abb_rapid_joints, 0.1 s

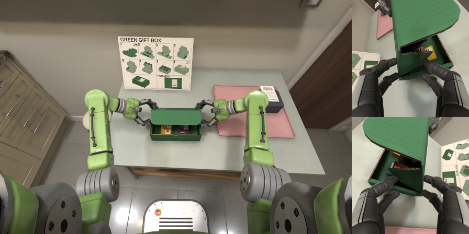R joints 14 -25 92 22 79 -103 -7, 532 -122 125, 23 69 -69, 85 20 49, 52, tips 19 -33 147, 18 35 146, -18 33 147, -18 -33 147. L joints 13 -15 61 55 86 -117 8, 535 118 125, 21 -69 -69, -85 22 -48, 51, tips 19 33 147, 18 -35 147, -18 -33 147, -18 33 147. Torso joints 740. Base. Head 0 57. Camera 103 0 773, 54 0 -84, 0 -100 0
T_ROB_R: MoveAbsJ [13.9,-25.0,92.0,21.8,78.9,-103.3,-7.4], vmax, fine, tool0;
T_ROB_R: g_MoveTo 52.0;
T_ROB_R: Set_thumb [18.9,-33.0,147.4];
T_ROB_R: Set_index [18.4,35.1,146.5];
T_ROB_R: Set_middle [-18.4,32.7,146.9];
T_ROB_R: Set_ring [-18.4,-32.9,146.6];
T_ROB_L: MoveAbsJ [13.3,-15.0,61.3,55.3,85.6,-116.9,8.2], vmax, fine, tool0;
T_ROB_L: g_MoveTo 51.4;
T_ROB_L: Set_thumb [18.5,32.6,146.8];
T_ROB_L: Set_index [18.4,-34.8,146.9];
T_ROB_L: Set_middle [-18.4,-32.9,146.6];
T_ROB_L: Set_ring [-18.4,32.7,146.8];
Set_torso [739.8];
Set_base [0.0,0.0,0.0];
Set_head [0.1,57.3];

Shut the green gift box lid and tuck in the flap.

T_ROB_R: MoveAbsJ [14.6,-31.3,92.9,26.1,78.5,-99.9,-12.6], vmax, fine, tool0;
T_ROB_R: g_MoveTo 37.0;
T_ROB_R: Set_thumb [18.9,-31.6,146.3];
T_ROB_R: Set_index [18.4,30.1,146.5];
T_ROB_R: Set_middle [-18.4,32.5,146.9];
T_ROB_R: Set_ring [-18.4,-32.7,146.5];
T_ROB_L: MoveAbsJ [14.0,-19.3,60.3,59.9,84.4,-113.4,3.0], vmax, fine, tool0;
T_ROB_L: g_MoveTo 36.8;
T_ROB_L: Set_thumb [17.8,32.4,146.7];
T_ROB_L: Set_index [18.4,-31.4,146.8];
T_ROB_L: Set_middle [-18.4,-32.7,146.7];
T_ROB_L: Set_ring [-18.4,32.5,146.8];
Set_base [0.1,0.0,0.0];
